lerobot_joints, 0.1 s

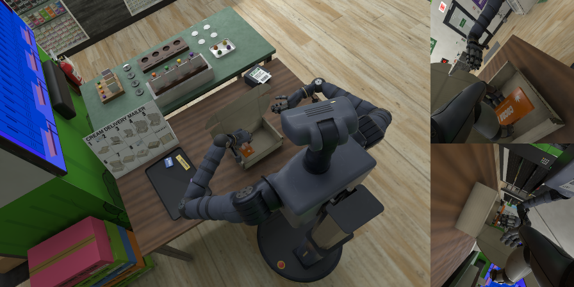R joints 14 48 -19 93 125 -64 -163, 517 -197 964, 73 63 -26, -65 76 1, 62, tips 15 8 124, 21 85 125, 4 85 125, -12 86 121, -27 88 109. L joints 41 42 -58 117 66 -62 -31, 438 60 922, 20 -2 -98, -4 100 -3, 50, tips 14 -11 124, 21 -76 126, 4 -76 125, -13 -72 121, -27 -72 109. Torso joints 750. Base. Camera -156 301 2111, 50 -9 -86, -49 -85 -19
{"right_j1.pos": 13.7, "right_j2.pos": 47.5, "right_j3.pos": -19.2, "right_j4.pos": 93.3, "right_j5.pos": 125.2, "right_j6.pos": -64.3, "right_j7.pos": -163.2, "right_grip.pos": 65, "right_thumb_x.pos": 14.6, "right_thumb_y.pos": 7.9, "right_thumb_z.pos": 124.5, "right_index_x.pos": 21.1, "right_index_y.pos": 85.2, "right_index_z.pos": 125.2, "right_middle_x.pos": 3.7, "right_middle_y.pos": 85.1, "right_middle_z.pos": 125.5, "right_ring_x.pos": -12.4, "right_ring_y.pos": 85.9, "right_ring_z.pos": 121.2, "right_little_x.pos": -27.4, "right_little_y.pos": 88.0, "right_little_z.pos": 109.3, "left_j1.pos": 41.4, "left_j2.pos": 41.5, "left_j3.pos": -57.8, "left_j4.pos": 116.8, "left_j5.pos": 65.5, "left_j6.pos": -61.7, "left_j7.pos": -31.1, "left_grip.pos": 52, "left_thumb_x.pos": 14.1, "left_thumb_y.pos": -10.9, "left_thumb_z.pos": 124.4, "left_index_x.pos": 20.9, "left_index_y.pos": -75.8, "left_index_z.pos": 125.7, "left_middle_x.pos": 3.8, "left_middle_y.pos": -75.9, "left_middle_z.pos": 125.4, "left_ring_x.pos": -12.5, "left_ring_y.pos": -71.6, "left_ring_z.pos": 121.4, "left_little_x.pos": -27.3, "left_little_y.pos": -72.0, "left_little_z.pos": 109.5, "t1.pos": 749.9, "forward.pos": 0.0, "left.pos": 0.0, "turn_left.pos": 0.0}

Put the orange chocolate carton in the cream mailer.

{"right_j1.pos": 13.6, "right_j2.pos": 47.5, "right_j3.pos": -19.2, "right_j4.pos": 93.6, "right_j5.pos": 125.2, "right_j6.pos": -64.1, "right_j7.pos": -163.1, "right_grip.pos": 65, "right_thumb_x.pos": 14.6, "right_thumb_y.pos": 7.8, "right_thumb_z.pos": 124.5, "right_index_x.pos": 21.1, "right_index_y.pos": 85.4, "right_index_z.pos": 125.2, "right_middle_x.pos": 3.7, "right_middle_y.pos": 85.3, "right_middle_z.pos": 125.5, "right_ring_x.pos": -12.4, "right_ring_y.pos": 86.1, "right_ring_z.pos": 121.2, "right_little_x.pos": -27.4, "right_little_y.pos": 87.5, "right_little_z.pos": 109.2, "left_j1.pos": 37.8, "left_j2.pos": 37.3, "left_j3.pos": -60.9, "left_j4.pos": 109.9, "left_j5.pos": 61.0, "left_j6.pos": -56.4, "left_j7.pos": -34.7, "left_grip.pos": 37, "left_thumb_x.pos": 14.2, "left_thumb_y.pos": -30.0, "left_thumb_z.pos": 122.4, "left_index_x.pos": 20.3, "left_index_y.pos": -65.7, "left_index_z.pos": 123.4, "left_middle_x.pos": 4.2, "left_middle_y.pos": -68.7, "left_middle_z.pos": 123.6, "left_ring_x.pos": -12.5, "left_ring_y.pos": -70.2, "left_ring_z.pos": 121.2, "left_little_x.pos": -27.2, "left_little_y.pos": -72.6, "left_little_z.pos": 109.4, "t1.pos": 749.9, "forward.pos": 0.1, "left.pos": 0.0, "turn_left.pos": 0.0}
